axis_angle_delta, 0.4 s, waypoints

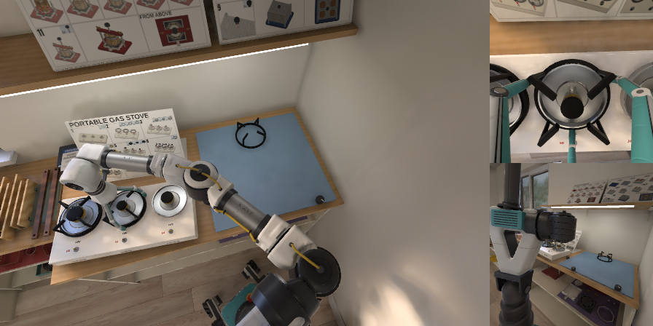R 674 141 873, 0 0 -100, -87 -50 0, 155, tips 0 -81 200, 72 43 200, -74 45 199. Base. Head -39 60. Camera 137 -44 1765, 38 -31 -87, -63 -77 0

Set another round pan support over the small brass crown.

position: 0.0 0.0 0.2; rotation: 0.23 0.01 0.97 0.4; gripper: 16.3; thumb: 0.0 -0.6 0.0; index: 0.4 0.2 0.0; middle: -0.4 0.2 0.0
base: 0.0 0.0 0.0
